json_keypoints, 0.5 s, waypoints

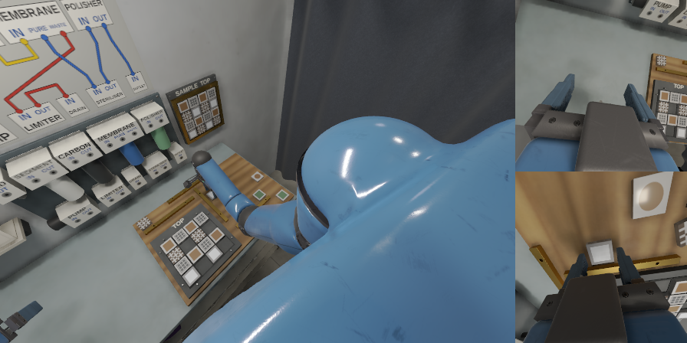R 584 -278 51, 0 0 -100, -100 1 0, 56. L 491 330 269, 60 0 -80, 0 -100 0, 94. Base. Camera 82 -56 820, 43 -46 -77, -73 -68 0
{"right": {"points": [584.6, -277.4, 171.1, 622.3, -277.9, 51.0, 546.5, -277.3, 51.2]}, "left": {"points": [418.8, 330.0, 364.8, 491.3, 273.0, 269.3, 491.0, 387.0, 268.9]}, "base": [0.0, 0.0, 0.000]}

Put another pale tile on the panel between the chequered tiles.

{"right": {"points": [584.3, -277.8, 155.9, 602.7, -277.4, 35.9, 566.8, -277.1, 35.8]}, "left": {"points": [418.8, 329.9, 364.8, 491.4, 272.9, 269.3, 491.0, 386.9, 268.9]}, "base": [0.0, 0.2, 0.001]}
